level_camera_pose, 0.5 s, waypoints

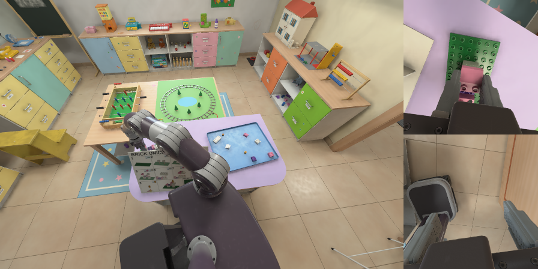R 529 642 -302, 0 100 0, 42 0 -91, 94. L -392 806 438, 1 100 -1, -41 1 91, 30. Base. Head 65 56. Camera 1674, 0 83 56, 100 0 0
R632660175500600500542500409094 L402702359501600499459501591030 B500500500 E500500

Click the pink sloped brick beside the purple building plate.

L402706359500600500459501591000
